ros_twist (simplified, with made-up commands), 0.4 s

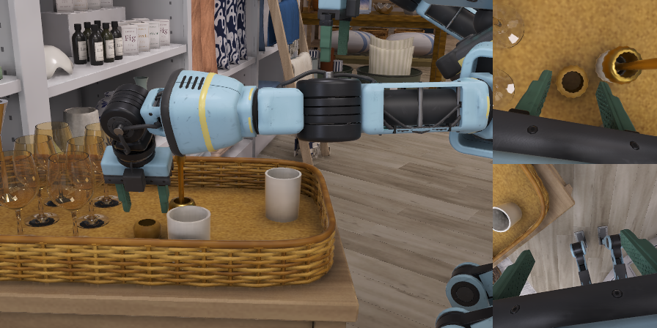R 469 63 310, 0 0 -100, 0 -100 0, 110. L 673 489 76, 16 -39 -91, -92 -38 0, 58. Camera 93 1291 483, 41 -86 -32, -90 -43 1

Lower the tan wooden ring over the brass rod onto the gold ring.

right_twist: {linear: {x: 0.000, y: 0.000, z: 0.000}, angular: {x: 0.00, y: 0.00, z: 0.00}}
right_gripper: {position: 0.110}
left_twist: {linear: {x: 0.000, y: 0.000, z: -0.080}, angular: {x: 0.00, y: 0.00, z: 0.00}}
left_gripper: {position: 0.058}
